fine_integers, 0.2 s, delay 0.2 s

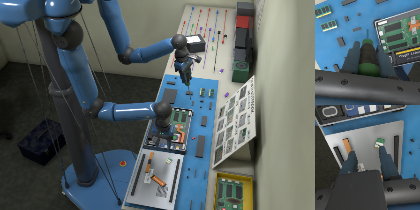R 441 -224 115, 0 0 -100, 100 -1 0, 44. L 493 160 216, 21 0 -98, -45 -89 -10, 30. Base. Camera 624 -1194 1259, -15 73 -67, 98 20 -1
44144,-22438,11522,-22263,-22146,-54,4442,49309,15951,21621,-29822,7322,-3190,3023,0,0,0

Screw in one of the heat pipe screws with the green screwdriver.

43641,-24910,10942,-22292,-22178,26,4442,47223,6078,19431,-29580,9623,-1525,2008,-5,-27,3
